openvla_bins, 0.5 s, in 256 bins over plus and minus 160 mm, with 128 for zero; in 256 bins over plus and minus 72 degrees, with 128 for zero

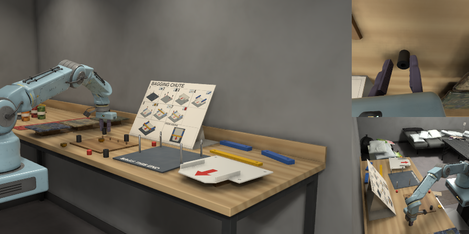R -368 58 1837, -1 99 16, -87 -9 49, 34. Base. Camera 379, 1 -99 -16

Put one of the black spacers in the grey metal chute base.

128 128 128 128 128 128 0 128 128 128
